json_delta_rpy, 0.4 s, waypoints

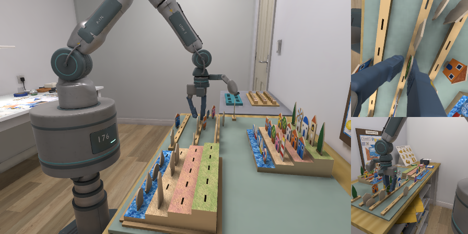R 491 252 52, 0 0 -100, 96 27 0, 14. Base. Camera 822 -616 335, -45 85 -29, 89 46 -3

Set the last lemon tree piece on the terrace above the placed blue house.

{"arm": {"position": {"x": -0.3, "y": 0.0, "z": 0.0}, "rotation": {"roll": 0.1, "pitch": -0.4, "yaw": 0.0}, "grip": 0.00}, "base": {"forward": -0.1, "left": 0.0, "turn_left": 0.0}}
